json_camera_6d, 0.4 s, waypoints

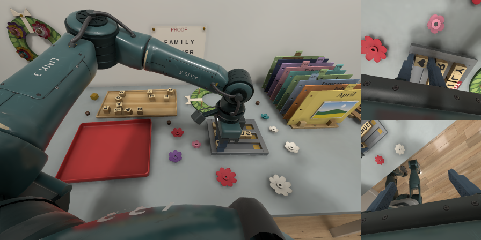R 355 6 139, 0 70 71, 93 26 -25, 110. L 123 72 502, -1 70 72, 0 -72 70, 30. Base. Head 21 46. Camera 1238, 0 -70 -71
{"right": {"position": [0.355, 0.006, 0.139], "rotation": [0.359, -0.667, 0.653, 0.933, 0.257, -0.251], "gripper": 0.110}, "left": {"position": [0.123, 0.072, 0.502], "rotation": [-1.000, -0.005, -0.003, 0.002, -0.717, 0.697], "gripper": 0.030}, "base": [0.000, 0.000, 0.000], "head": [0.368, 0.796]}

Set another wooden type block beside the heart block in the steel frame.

{"right": {"position": [0.354, 0.006, 0.138], "rotation": [0.359, -0.667, 0.653, 0.933, 0.257, -0.251], "gripper": 0.110}, "left": {"position": [0.115, 0.050, 0.484], "rotation": [-0.999, 0.023, -0.029, -0.037, -0.715, 0.698], "gripper": 0.030}, "base": [0.000, 0.000, 0.000], "head": [0.365, 0.795]}
